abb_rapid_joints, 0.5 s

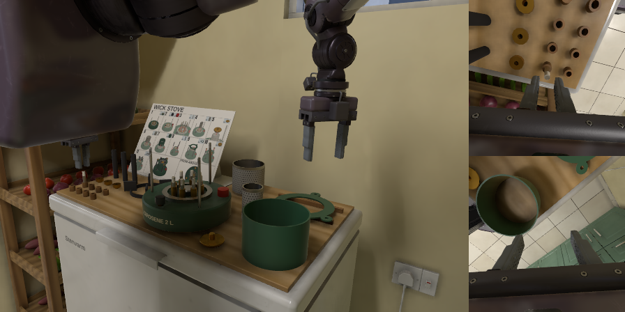R joints 126 59 -133 107 -75 14 86, 456 -324 243, 0 0 -100, 74 -68 0, 69. L joints 96 64 -125 76 -62 9 16, 476 483 96, 0 0 -100, -100 -4 0, 22. Torso joints 854. Base. Camera -220 -451 407, 86 44 -25, 46 -89 2
T_ROB_R: MoveAbsJ [126.5,58.9,-132.5,107.3,-74.7,14.1,86.0], vmax, fine, tool0;
T_ROB_R: g_MoveTo 69.2;
T_ROB_L: MoveAbsJ [96.5,64.4,-125.1,76.2,-61.9,9.4,15.5], vmax, fine, tool0;
T_ROB_L: g_MoveTo 21.5;
Set_torso [853.9];
Set_base [0.0,0.0,0.0];

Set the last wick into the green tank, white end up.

T_ROB_L: MoveAbsJ [93.3,63.1,-124.8,74.9,-59.3,9.4,16.6], vmax, fine, tool0;
Set_base [-0.1,0.1,0.0];
